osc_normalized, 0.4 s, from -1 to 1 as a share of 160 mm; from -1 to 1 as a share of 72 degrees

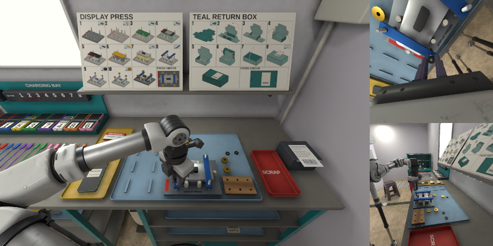R 542 28 90, 0 0 -100, -71 -71 0, 18. Base. Head 0 38. Camera 256 0 563, 79 0 -62, 0 -100 0

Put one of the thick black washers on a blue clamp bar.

[-0.001, 0.001, -0.057, 0.000, 0.000, 0.000, 0.81, 0.000, 0.000, 0.000, 0.000, 0.000]
